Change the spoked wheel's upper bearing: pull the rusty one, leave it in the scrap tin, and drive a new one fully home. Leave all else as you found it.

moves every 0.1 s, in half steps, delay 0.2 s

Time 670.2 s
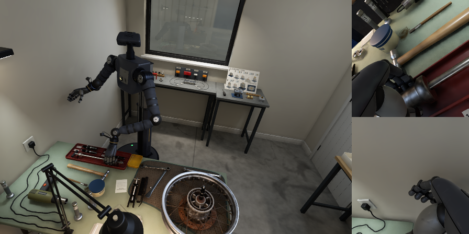C533 R319707589481557420403500523078t515500624i521593626m504593625r488594622l472595607e326718687 L405784510499600500515500599034t515481625i522432626m504432626r487431622l472428609e484715560

Lt500506499i500489499m500492500r500492500l500492500
Lt500503499i499491499l500495500
Lt500500499i499495500
hold
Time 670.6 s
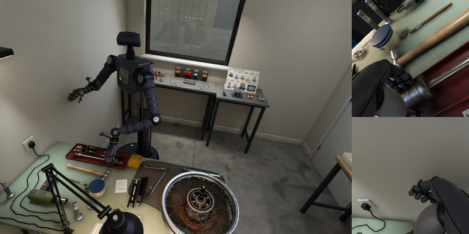C533 R319707590481557420403500523078t515500624i521593626m504593625r488594622l472595607e326718687 L405784510499600500515500599046t514486625i522424626m504425626r487424622l472421609e484715560

Li500499500m500498500
L502494499
L500486500m500498500
L500474500
L496462501
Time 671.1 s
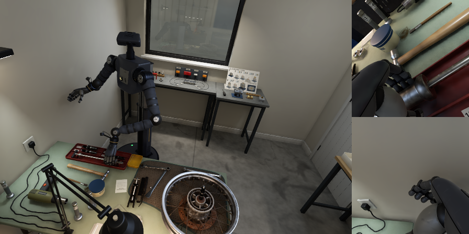C533 R319707590481557420403500523078t515500624i521593626m504593625r488594622l472595607e326718687 L406784511500600500515500599047t515485624i521422625m504423625r487422622l472420609e485715560

L489456504i500501500m500501500
L477454508t500496500i500504500m500504500r500504500l500505500
L460458511t500495500i500505500m500505500r500505500l500506500
L444464516499502498500i500505500m500505500r500505500l500506500
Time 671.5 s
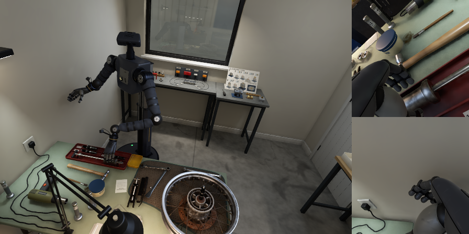C533 R319707590481557420403500523078t515500624i521593626m504593625r488594622l472595607e326718687 L405777511499600500515500599048t515485624i521422625m504422625r487422622l472420609e485714558

L435472519t500496500i500505500m500505500r500505500l500504500e444514491
L427476522e437514494
L423478523t500497500
L425478523500502500500i500501500
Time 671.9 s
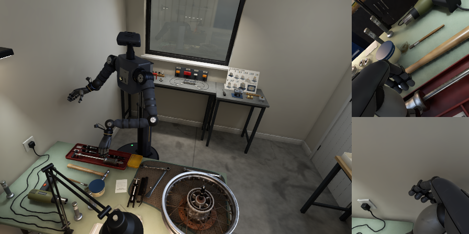C533 R319707590481557420403500523078t515500624i521593626m504593625r488594622l472595607e326718687 L393768514500600500516500599037t515480624i521428625m504428625r487427622l472426609e477716557

L435480519t501489498i500506499m500503499
L447484518t500499500i500501500m500501500
L464488512t501491498i500505499m500503499
L478494505t500504501i500497500m500499500
